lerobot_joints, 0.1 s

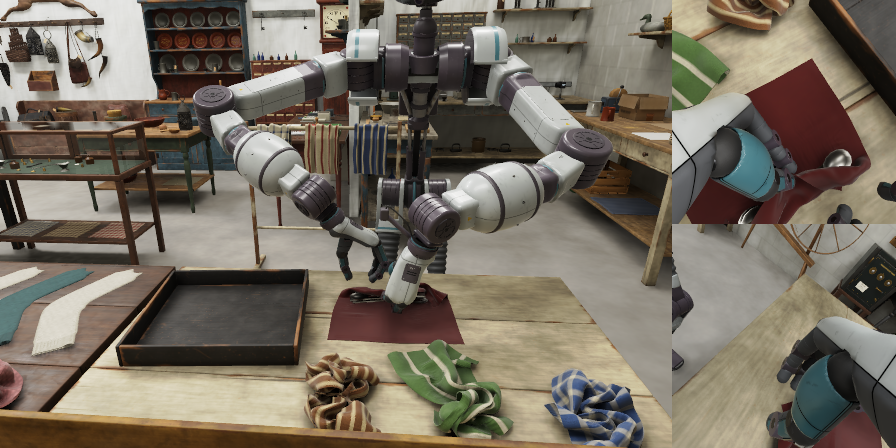R joints 85 58 -100 109 105 -46 -61, 516 -167 852, -1 0 -100, -13 99 0, 41, tips 21 27 153, 30 88 155, 6 89 154. L joints 79 22 -84 82 81 -73 59, 617 -91 850, -70 -21 -68, -71 16 68, 0, tips 20 -49 154, 30 -64 155, 5 -61 155. Torso joints 534. Base. Camera 1575 -107 1402, -93 -11 -36, -11 99 -2
{"right_j1.pos": 84.8, "right_j2.pos": 57.7, "right_j3.pos": -99.9, "right_j4.pos": 109.0, "right_j5.pos": 105.0, "right_j6.pos": -45.6, "right_j7.pos": -61.1, "right_grip.pos": 34, "right_thumb_x.pos": 21.3, "right_thumb_y.pos": 27.3, "right_thumb_z.pos": 153.3, "right_index_x.pos": 30.0, "right_index_y.pos": 88.2, "right_index_z.pos": 154.7, "right_middle_x.pos": 5.8, "right_middle_y.pos": 88.5, "right_middle_z.pos": 154.3, "left_j1.pos": 78.5, "left_j2.pos": 21.9, "left_j3.pos": -84.4, "left_j4.pos": 82.0, "left_j5.pos": 81.1, "left_j6.pos": -73.2, "left_j7.pos": 58.5, "left_grip.pos": 0, "left_thumb_x.pos": 20.5, "left_thumb_y.pos": -49.3, "left_thumb_z.pos": 153.6, "left_index_x.pos": 30.1, "left_index_y.pos": -63.8, "left_index_z.pos": 155.3, "left_middle_x.pos": 5.5, "left_middle_y.pos": -61.0, "left_middle_z.pos": 154.5, "t1.pos": 533.9, "forward.pos": 0.0, "left.pos": 0.0, "turn_left.pos": 0.0}

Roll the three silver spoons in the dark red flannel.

{"right_j1.pos": 84.0, "right_j2.pos": 57.0, "right_j3.pos": -99.8, "right_j4.pos": 108.0, "right_j5.pos": 104.9, "right_j6.pos": -45.3, "right_j7.pos": -62.0, "right_grip.pos": 34, "right_thumb_x.pos": 21.3, "right_thumb_y.pos": 27.5, "right_thumb_z.pos": 153.3, "right_index_x.pos": 30.0, "right_index_y.pos": 88.1, "right_index_z.pos": 154.7, "right_middle_x.pos": 5.8, "right_middle_y.pos": 87.9, "right_middle_z.pos": 154.3, "left_j1.pos": 78.5, "left_j2.pos": 21.9, "left_j3.pos": -84.4, "left_j4.pos": 82.0, "left_j5.pos": 81.2, "left_j6.pos": -73.2, "left_j7.pos": 58.5, "left_grip.pos": 0, "left_thumb_x.pos": 22.9, "left_thumb_y.pos": -62.6, "left_thumb_z.pos": 149.4, "left_index_x.pos": 29.1, "left_index_y.pos": -52.2, "left_index_z.pos": 151.4, "left_middle_x.pos": 6.5, "left_middle_y.pos": -56.0, "left_middle_z.pos": 152.9, "t1.pos": 533.9, "forward.pos": -0.1, "left.pos": -0.2, "turn_left.pos": 0.0}
